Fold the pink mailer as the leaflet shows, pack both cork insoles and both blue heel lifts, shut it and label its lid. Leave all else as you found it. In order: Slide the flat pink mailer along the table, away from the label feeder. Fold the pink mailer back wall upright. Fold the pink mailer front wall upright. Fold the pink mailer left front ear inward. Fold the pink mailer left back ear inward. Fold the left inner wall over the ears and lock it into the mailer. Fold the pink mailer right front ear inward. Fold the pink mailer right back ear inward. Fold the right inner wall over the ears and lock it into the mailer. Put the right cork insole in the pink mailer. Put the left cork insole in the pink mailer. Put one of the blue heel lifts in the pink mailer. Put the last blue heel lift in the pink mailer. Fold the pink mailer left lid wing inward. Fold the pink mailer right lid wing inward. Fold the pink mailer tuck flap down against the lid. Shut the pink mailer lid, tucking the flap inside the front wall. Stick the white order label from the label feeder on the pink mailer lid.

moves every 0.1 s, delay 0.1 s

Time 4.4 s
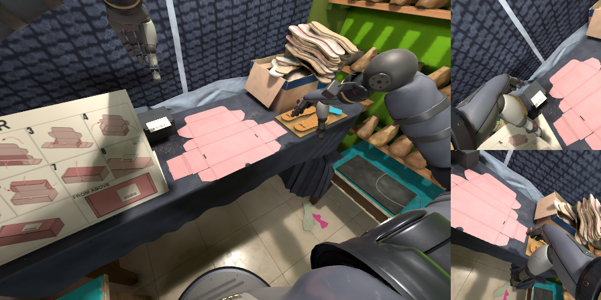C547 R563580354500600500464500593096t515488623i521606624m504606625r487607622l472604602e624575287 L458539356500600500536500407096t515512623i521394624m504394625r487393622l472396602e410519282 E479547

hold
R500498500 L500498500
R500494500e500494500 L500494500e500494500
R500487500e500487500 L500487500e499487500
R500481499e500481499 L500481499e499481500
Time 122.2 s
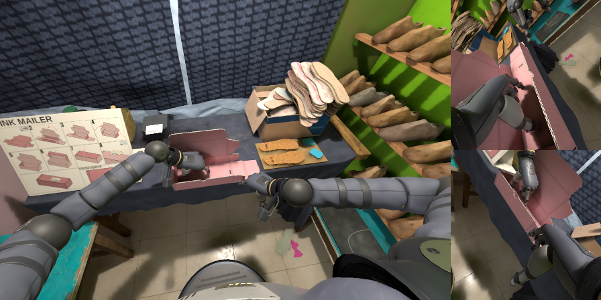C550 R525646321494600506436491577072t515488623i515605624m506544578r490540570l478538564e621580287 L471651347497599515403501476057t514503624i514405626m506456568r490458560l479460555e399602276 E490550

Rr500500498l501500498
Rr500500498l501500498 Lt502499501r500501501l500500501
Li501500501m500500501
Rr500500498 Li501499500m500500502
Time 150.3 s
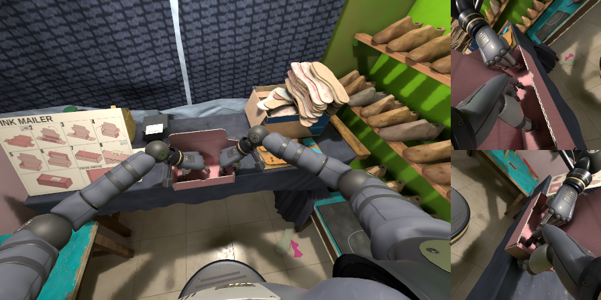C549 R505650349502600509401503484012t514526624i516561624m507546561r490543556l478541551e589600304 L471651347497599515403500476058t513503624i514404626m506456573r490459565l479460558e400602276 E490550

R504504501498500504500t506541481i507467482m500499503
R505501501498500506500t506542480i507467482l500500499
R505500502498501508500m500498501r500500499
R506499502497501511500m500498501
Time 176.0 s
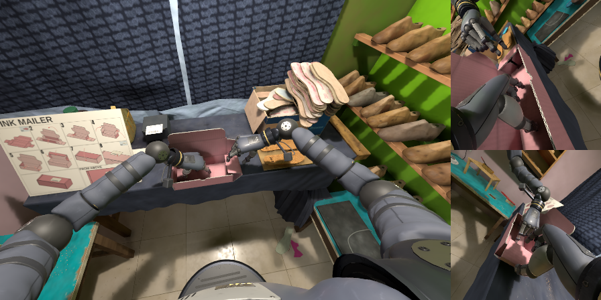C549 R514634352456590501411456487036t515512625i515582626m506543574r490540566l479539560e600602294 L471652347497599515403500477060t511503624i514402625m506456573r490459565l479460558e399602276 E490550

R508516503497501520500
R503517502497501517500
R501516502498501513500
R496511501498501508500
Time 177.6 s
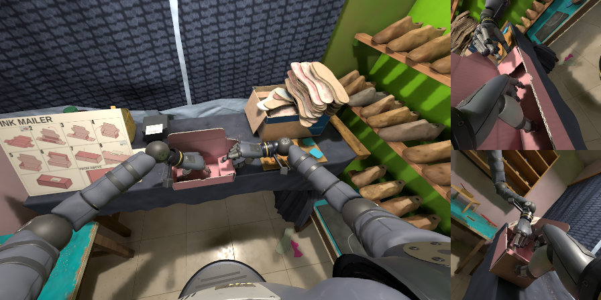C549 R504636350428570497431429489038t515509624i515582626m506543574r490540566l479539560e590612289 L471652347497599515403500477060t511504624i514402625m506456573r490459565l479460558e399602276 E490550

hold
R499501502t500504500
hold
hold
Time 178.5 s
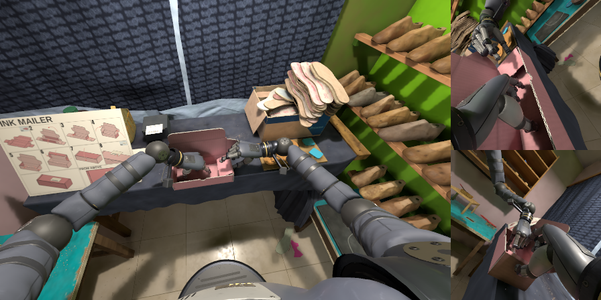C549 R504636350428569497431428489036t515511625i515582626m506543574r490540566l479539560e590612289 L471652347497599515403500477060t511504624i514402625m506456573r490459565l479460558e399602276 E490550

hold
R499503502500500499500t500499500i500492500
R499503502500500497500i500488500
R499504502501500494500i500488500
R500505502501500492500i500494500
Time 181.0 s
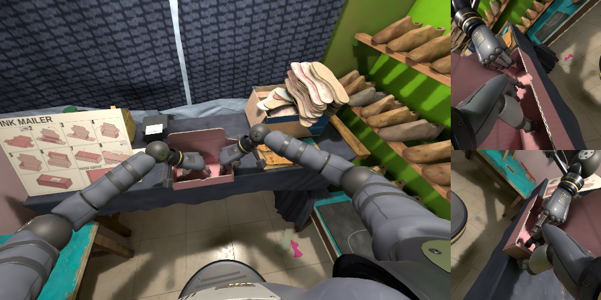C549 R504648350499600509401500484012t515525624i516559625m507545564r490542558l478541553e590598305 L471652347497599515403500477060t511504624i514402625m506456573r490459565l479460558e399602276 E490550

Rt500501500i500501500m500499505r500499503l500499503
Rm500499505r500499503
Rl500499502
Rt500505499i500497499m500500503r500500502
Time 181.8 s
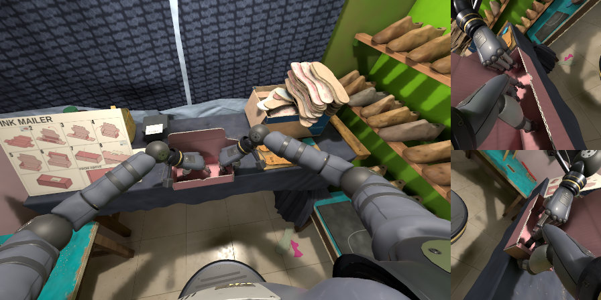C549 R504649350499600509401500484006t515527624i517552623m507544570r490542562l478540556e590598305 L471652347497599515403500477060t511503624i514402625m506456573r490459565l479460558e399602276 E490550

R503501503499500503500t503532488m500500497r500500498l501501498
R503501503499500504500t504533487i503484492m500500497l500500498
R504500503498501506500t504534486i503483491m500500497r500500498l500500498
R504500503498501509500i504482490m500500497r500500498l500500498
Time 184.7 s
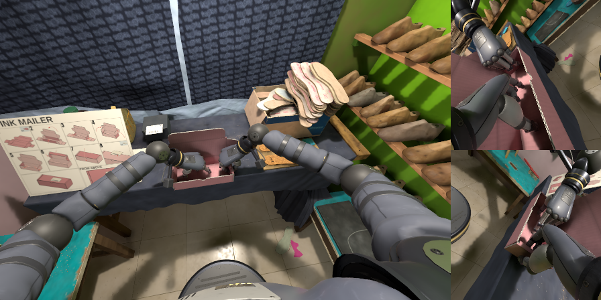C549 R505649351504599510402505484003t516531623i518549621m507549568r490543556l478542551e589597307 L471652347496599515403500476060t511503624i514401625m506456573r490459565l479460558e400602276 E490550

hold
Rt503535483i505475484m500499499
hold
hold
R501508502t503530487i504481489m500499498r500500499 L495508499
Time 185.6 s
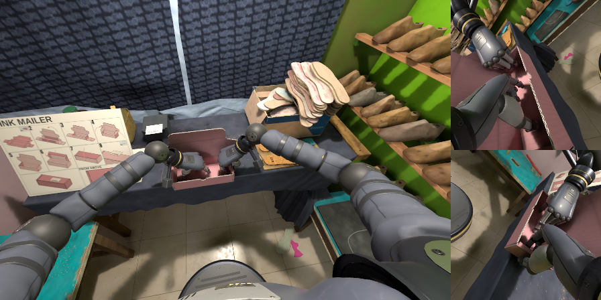C550 R505649350506599510402508484003t516530623i518548621m506548566r490543556l478542551e589596307 L470651347496598517403500476060t514503624i515401625m506456573r490459565l479460558e399602275 E490550

Rt501517495i500493498 L495501519523498506500
Ri500494497 L495500518521499506500
Rt501516495i501494497m500498499 L497500514516499504500
R501502503i501494497 L499500510509499502500t500501500m500500502r500501501l500501501
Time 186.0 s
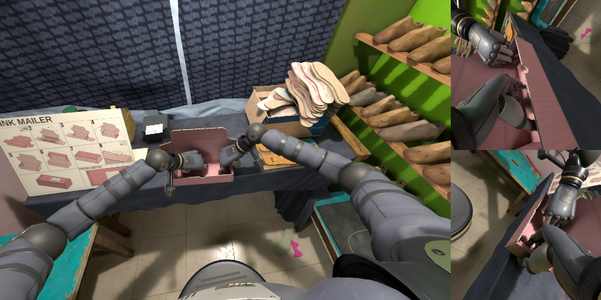C550 R505649350506599509402508484004t517530624i518549622m506548565r490543556l478542551e589596306 L468651355488589544403500474059t515504624i515402626m506456573r490459565l479460558e398604271 E490550

R501502506t500515496 L500500508i500499500l500501502
R501502512i501494498m500499499 L501500512
R502502517 L501501517
R502502520500501501500 L502501520500501500500
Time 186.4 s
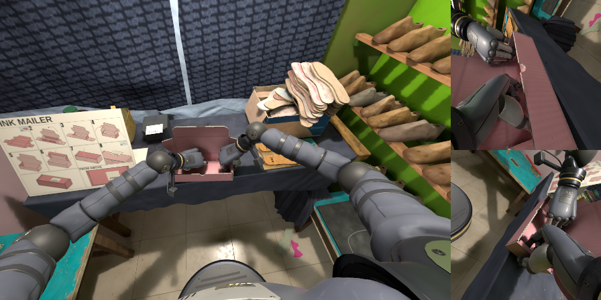C550 R505649353506599509402508484003t517530624i518549622m506547565r490543556l478542551e587596308 L468651361486585551404500473061t514505624i515401626m506456575r490460566l479461560e400604273 E490550

R502502522 L502501521
R502502521 L502501520l500500499
R502502519 L502501518
R502502515 L501501514
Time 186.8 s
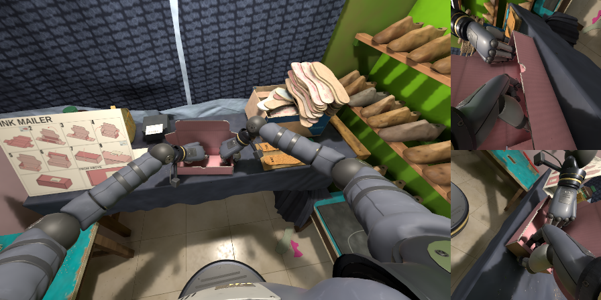C550 R506649361506599509401507485003t517530624i518549622m506547565r490543556l478542551e583595310 L469651369486585551403500474061t514505624i515401626m506456575r490460566l479461560e404603278 E490550

R501502510 L500501509
R501502506t499514495m500499499 Lt501500500
L501500501500501500500
hold
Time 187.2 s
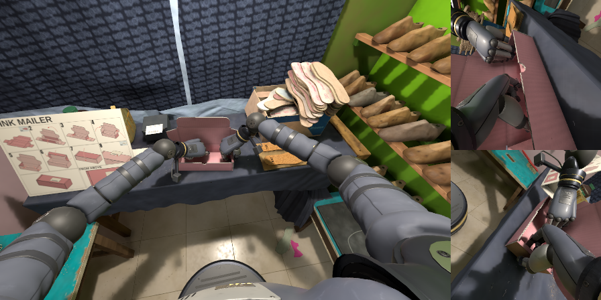C550 R506649364506599509401507484003t517530624i518549622m506547565r490543556l478542551e582595311 L469651372486585551403500474061t514505624i515401626m506456575r490460566l479461559e406602280 E490550

hold
L500501500
hold
L500501500
L500501499
Rt498514496m500499499
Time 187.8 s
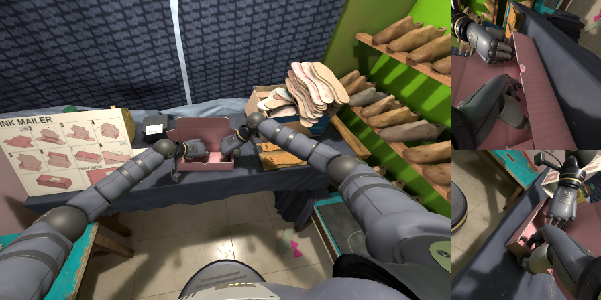C550 R506649364506599509401507484003t517530623i518549622m506547565r490543556l478542551e582595311 L469651372487585551403500475061t515505624i515401626m506456575r490460566l479461559e406602280 E490550

hold
hold
R500500500500500500500
hold
hold
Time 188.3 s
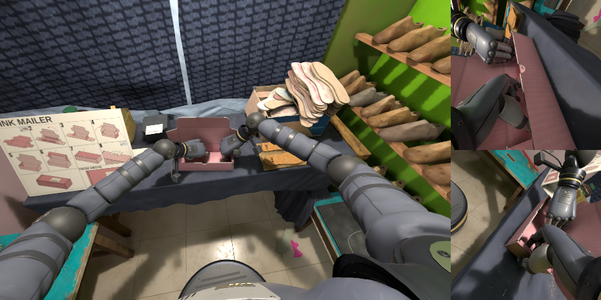C550 R506649364507599509402508485004t517529624i518549622m506547564r490543556l478542551e582594311 L469651372487585551403500475061t515505624i515401626m506456575r490460566l479461559e405602279 E490550

hold
R500500500500500500500
hold
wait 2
Rt498510497i500496498 L501494497
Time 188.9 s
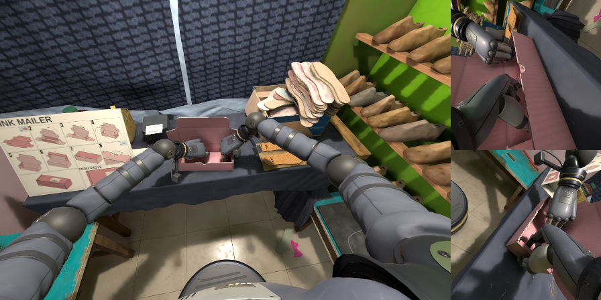C550 R506649364507599509402509485004t517530624i518549622m506547564r490543556l478542551e582594311 L469651372487585551403500475061t515505624i515401626m506456575r490460566l479461559e405602279 E490550

R500499500500500501500t499503499i500499499 L501488493
R501495501500502503500t500499500i500501500m500500501 L500481488
R502489501500504505500t500498500i500502500m500500501 L499477484499499500500
R502480500500506506500t500497500i500504501m500501500 L499472481497498498500
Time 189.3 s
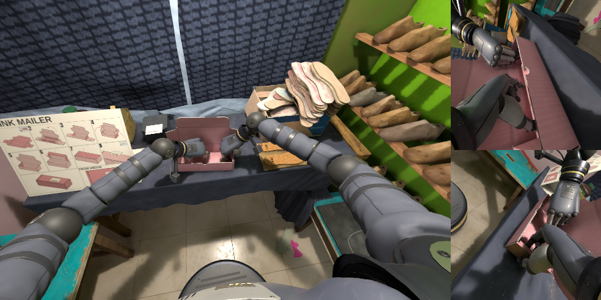C550 R507648364505599509401506487006t517527624i518550622m506547565r490543556l478542551e584594310 L469645368487585551403500475061t515505624i515401626m506456575r490460566l479461559e402601277 E490550

R503474499499508507500t500497500i500506501m500499500r500500501 L497469479495496497500
R503475498499509507500t499489500i499519503m500498504r500499502l500500503 L495472479492493495500
R503479497500510505500t499482500i498528503m500499504r500498506l501498505 L492478480491491494500
R505485494500513502500t499486500i498525502m500497505r500499504l501497506 L487488483491489493500
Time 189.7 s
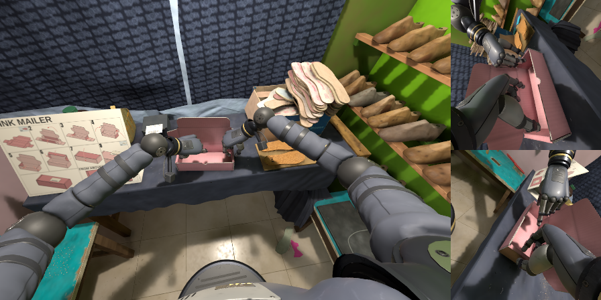C550 R507639364497600508400497497014t517523624i517557623m506546566r490543557l478542552e588593309 L468635360488589544405502469061t515505624i515401626m506456575r490460566l479461559e397599275 E490550

R507489491500517501500i499516500m500499505r500497504l501499503 L482495486491486491500
R512492486501522500500t499498500r500498504l500500502 L474499487492482490500
R515493482501525499500m500500503l500500502 L466500487493479489500
R518493478501528499500m500500502 L461500487495477487500
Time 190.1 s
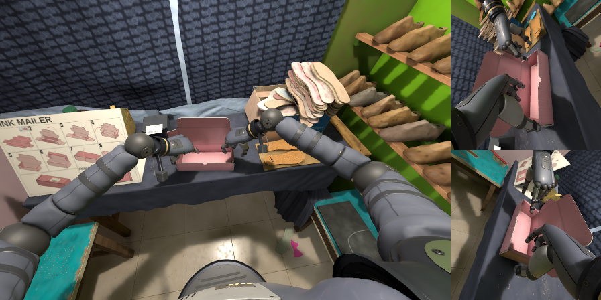C550 R511634360497599510402495522040t515509624i516583625m506544572r490539562l478540557e597593303 L460631353492595530414509449061t515505624i515401626m506456575r490460566l479461559e391599268 E490550

R519494477501530499500r500501501 L458500487496476487500
R519494476501531499500r500501501l500500501 L457500488497476487500
R519495477501530498500r500501501 L458500490499477488500
R518496480501527498500r500500501 L462501491501480489500
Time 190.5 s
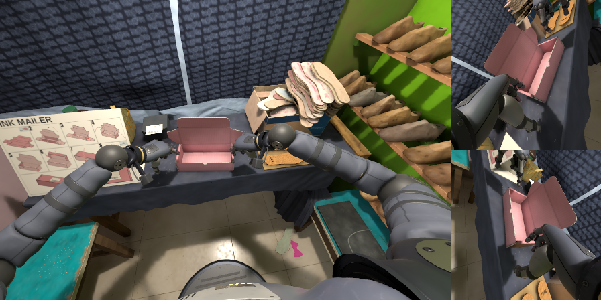C550 R520630349504599512424496565040t515509624i516584625m506544574r490540565l478540559e608594292 L441631347503597523444520420061t515505624i515401626m506456575r490460566l479461559e381599249 E490550

R516497483500523498500l501499501 L468501493501483491500
R511498487500517499500 L476501495501487494500
R507499492500511499500 L485500497501492496500
L492500498500496498500
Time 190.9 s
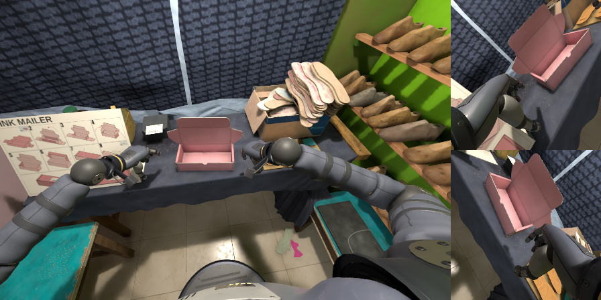C550 R526629343509599511446496584040t515509624i516584625m506544574r490540566l479539560e609596289 L428632344509596525466527410061t515505624i515401626m506456575r490460566l479461559e377598240 E490550

R501500499499502500500
hold
R500500500500500500500
hold
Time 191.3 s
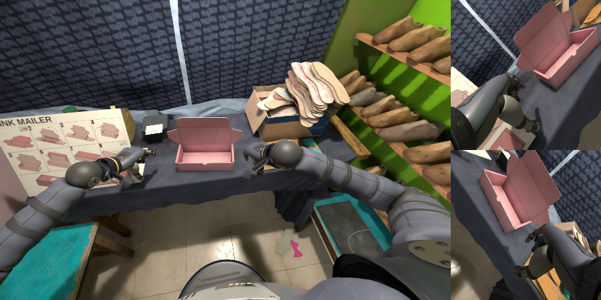C550 R527629342510599510449497586040t515509624i516584625m506544574r490540566l479539560e609596289 L427631344510596525469527409061t515505624i515401626m506456575r490460566l479461559e377598239 E490550

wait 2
R500500499
R501500498
hold
L500499500
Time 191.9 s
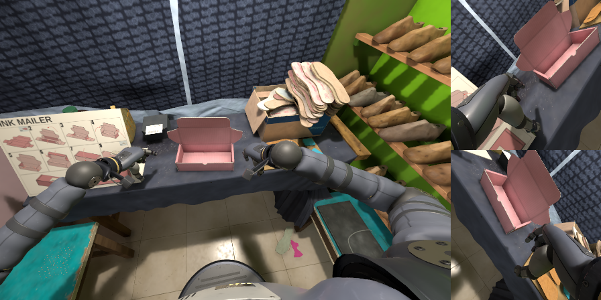C550 R527629342510599510449497586040t515509624i516584625m506544574r490540566l479539560e609596288 L427631344509596525469527409061t515505624i515401626m506456575r490460566l479461559e377598239 E490550

hold
hold
R505501502500501499500t500495500i499506500
R511502506500503499500t500494500
R520505511499506500500t500495500
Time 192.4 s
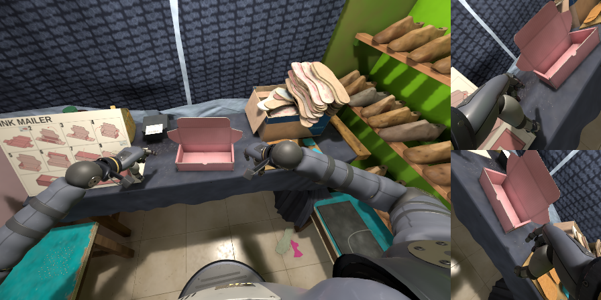C550 R529629343511599510451497587046t515506624i515588625m506544574r490540566l479539560e610596288 L427631344510596525469527409061t515505624i515401626m506456575r490460566l479461559e377598239 E490550

R528507514499509500500i500502500
R534509517499511500500
R538510520499512499500e514487492
R539510521499513499500
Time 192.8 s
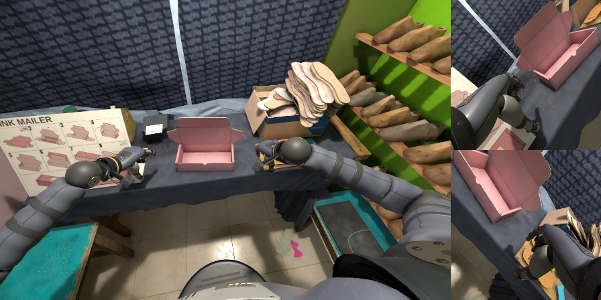C550 R541633349512599507462498593049t515503624i515590625m506544574r490540566l479539560e615593285 L427631344509596525469527409061t515505624i515401626m506456575r490460566l479461559e377598239 E490550

R538510520499512499500
R535509518499511500500
R532507516500510500500
R523506512500507500500
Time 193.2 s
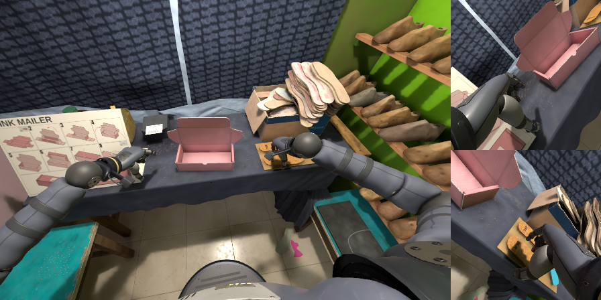C550 R558637357513599503481500598049t515503624i515590625m506544574r490540566l479539560e620588281 L427631344509596525469527409061t515505624i515401626m506456575r490460566l479461559e377598239 E490550

R515504508500505499500
R507502504
hold
R500500500500500500500
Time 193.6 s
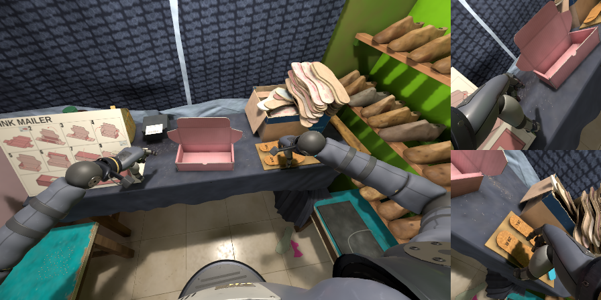C550 R562638360514599502485500599049t515503624i515590625m506544574r490540566l479539560e620588281 L427631344509596525469527409061t515505624i515401626m506456575r490460566l479461559e377598239 E490550

hold
R499500500
R499506504
R498513508
R498517511
R498519511
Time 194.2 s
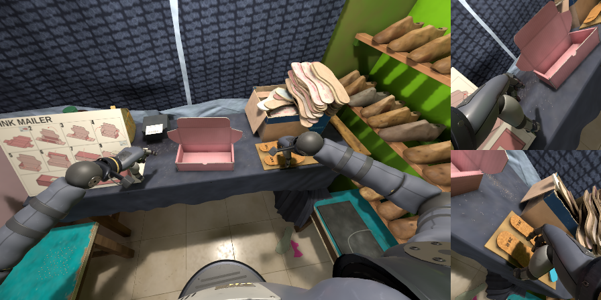C550 R562642362514599502485500599049t515503624i515590625m506544574r490540566l479539560e618590282 L427631344509596525469527409061t515505624i515401626m506456575r490460566l479461559e377598239 E490550

R499517507
R500513503
R500508502
R499505501
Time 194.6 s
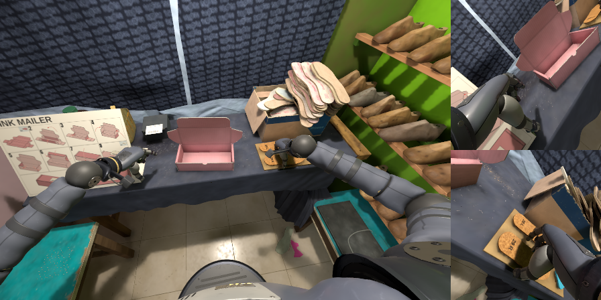C550 R562648365514599502485500599049t515503624i515590625m506544574r490540566l479539560e616593283 L427631344509596525469527409061t515505624i515401626m506456575r490460566l479461559e377598239 E490550

R500503500
hold
hold
hold
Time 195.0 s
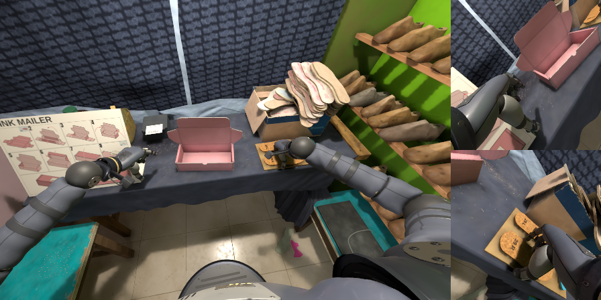C550 R561650365514599502485500599049t515503624i515590625m506544574r490540566l479539560e615594282 L427631344509596525469527409061t515505624i515401626m506456575r490460566l479461559e377598239 E490550

hold
hold
R500499501
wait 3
Rt500509500i500490500
Rt500513500i500487500
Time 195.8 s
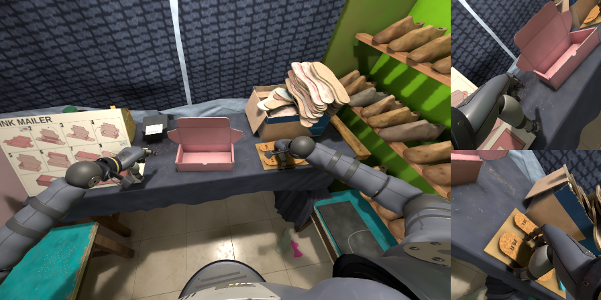C550 R561649365514599502485500599049t515503624i515590625m506544574r490540566l479539560e615594283 L427631344509596525469527409061t515505624i515401626m506456575r490460566l479461559e377598239 E490550

Rt500512500i500487500
Rt500511500i500495500
Rt500499500i500499500
Rt501503500i501495500m500500499r500501499l500500499
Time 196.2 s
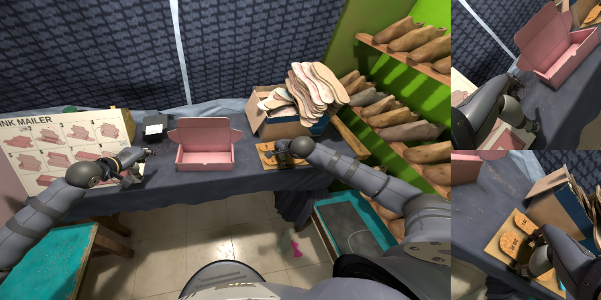C550 R561649365514599502485500599032t515514624i515579625m506544574r490540566l479539560e615594283 L427631344509596525469527409061t515505624i515401626m506456575r490460566l479461559e377598239 E490550

Rt501505499i501490499m500500497r500500497l500500497
Rt501507499l501500497
Rt500509499i501490499m500500497r500500497
Rt500510499i501491499m500500497r500500497l501501497
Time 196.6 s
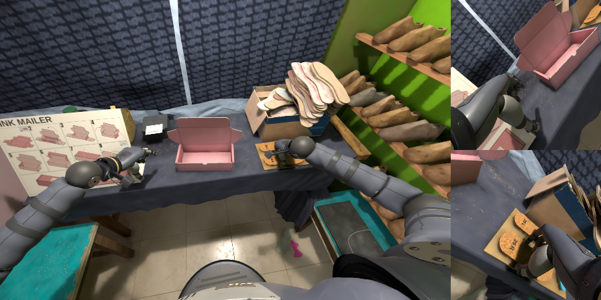C550 R561649365514599502485500599032t515513624i515577625m506544571r491540563l479539557e615594283 L427631344509596525469527409061t515505624i515401626m506456575r490460566l479461559e377598239 E490550

Rm500500497
Rm500500497r500500497
Rm500500497r500500497l500500498
hold
Rm500500497r499501498l500500498
